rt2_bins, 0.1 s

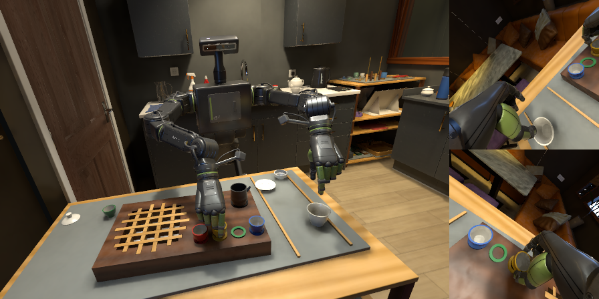R 706 -152 98, 0 0 -100, 100 -6 0, 24, tips 15 19 124, 15 71 126, 7 45 63, -10 43 56, -22 42 50. L 696 145 179, -1 0 -100, -96 26 1, 38, tips 15 -10 124, 15 -83 126, 6 -43 74, -10 -40 66, -21 -39 60. Base. Camera 1191 -202 536, -91 15 -39, 20 98 -7

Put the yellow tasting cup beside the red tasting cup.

0 128 128 126 128 128 128 231 128 128 128 128 128 128 128 128 128 128 128 128 128 128 128 128 128 128 128 128 128 152 128 128 128 128 128 128 128 128 128 128 128 128 128 128 128 128 128 128
